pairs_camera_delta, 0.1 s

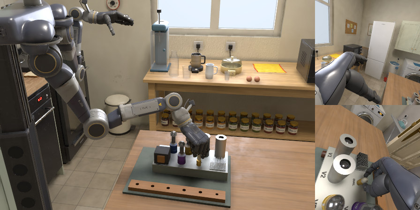R 162 197 1218, 2 91 42, 81 23 -55, 5, tips 11 34 123, 20 63 125, 7 45 63, -10 43 56, -22 42 51. L -171 -379 1500, 68 69 -22, -72 60 -35, 96, tips 15 12 123, 21 -106 124, 4 -106 125, -13 -107 122, -28 -104 102. Base. Camera 797, -2 -91 -42

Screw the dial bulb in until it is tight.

R: position x=+0 y=+0 z=+0 rotation rx=+0.0 ry=+0.0 rz=+0.1 grip=+22 thumb thumb_x=+2 thumb_y=-19 thumb_z=+1 index index_x=-3 index_y=+19 index_z=+1 middle middle_x=+0 middle_y=-1 middle_z=+6 ring ring_x=+0 ring_y=-2 ring_z=+5 little little_x=+0 little_y=-1 little_z=+4 | L: position x=+0 y=+0 z=+0 | base forward=+0 left=+0 turn_left=+0.0
